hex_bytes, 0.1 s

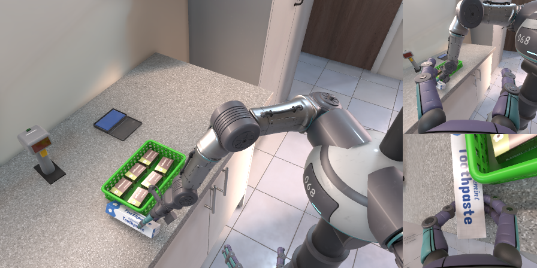R -148 775 432, -65 75 -11, 47 51 72, 28, tips 0 -20 95, 8 19 97, -8 19 96. L 94 523 236, -11 7 99, 97 21 10, 83, tips 0 50 96, 8 -49 97, -8 -49 97. Camera 810, 0 71 71, 100 -1 0

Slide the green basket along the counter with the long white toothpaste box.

8318BA7B27A98027BAD7A800800800800800800800800800800800800800800800000800800800800800800800800800
